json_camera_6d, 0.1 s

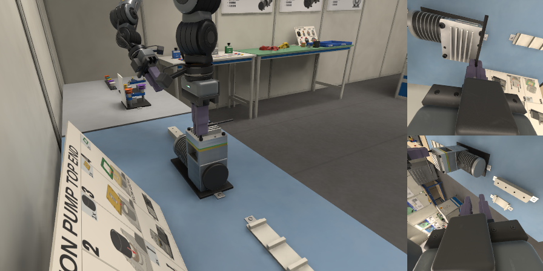R -152 -173 888, 55 82 -14, -50 46 73, 20. L -7 -17 623, 3 91 42, 45 36 -82, 4. Base. Camera 434, -3 -91 -42
{"right": {"position": [-0.152, -0.173, 0.888], "rotation": [-0.664, 0.330, -0.671, -0.505, 0.465, 0.728], "gripper": 0.020}, "left": {"position": [-0.007, -0.017, 0.623], "rotation": [0.893, -0.213, 0.397, 0.450, 0.361, -0.817], "gripper": 0.004}, "base": [0.000, 0.000, 0.000]}

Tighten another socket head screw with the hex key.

{"right": {"position": [-0.152, -0.173, 0.888], "rotation": [-0.664, 0.331, -0.671, -0.504, 0.464, 0.728], "gripper": 0.020}, "left": {"position": [-0.007, -0.017, 0.623], "rotation": [0.999, -0.031, -0.010, 0.004, 0.417, -0.909], "gripper": 0.000}, "base": [0.000, 0.000, 0.000]}
